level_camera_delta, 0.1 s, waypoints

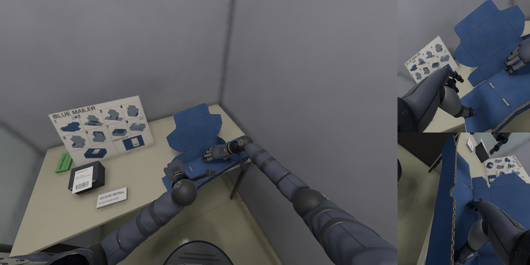R 102 698 445, -3 96 28, -100 -1 -7, 96, tips 15 -26 115, 21 120 116, 4 120 117, -13 120 113, -28 115 94. L -81 585 306, -4 97 26, 45 24 -86, 49, tips 15 -3 125, 15 -91 126, 6 -44 74, -10 -40 66, -22 -39 60. Base. Camera 704, 0 73 69, 100 0 0

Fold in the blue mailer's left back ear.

R501505500500500500500t500501500i501498501m500500500r500500500l500501498 L493505512500500500499t500500500i500500500m500500500r500500500l500500499 B499500500
